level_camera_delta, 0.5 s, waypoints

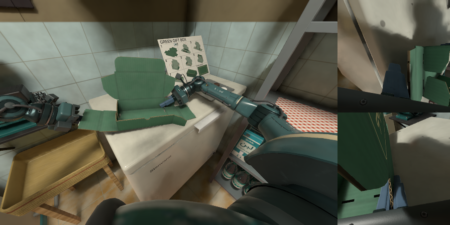R -34 322 463, -87 39 -29, -32 1 95, 3. L -302 320 332, 55 69 47, 78 -63 0, 0. Base. Camera 350, 0 63 78, 100 0 0

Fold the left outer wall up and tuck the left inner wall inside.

R497508499505500487497 L529479511500499500501 B500500500
